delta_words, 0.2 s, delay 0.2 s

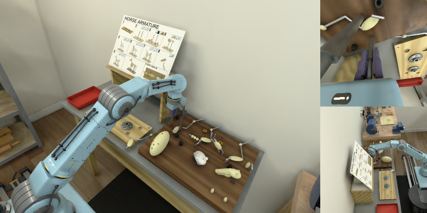R 98 627 738, 0 100 1, -75 1 -66, 12. Base. Camera 714, 3 61 79, 100 -6 0

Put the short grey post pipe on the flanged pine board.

R up 38 close 12 B500500500
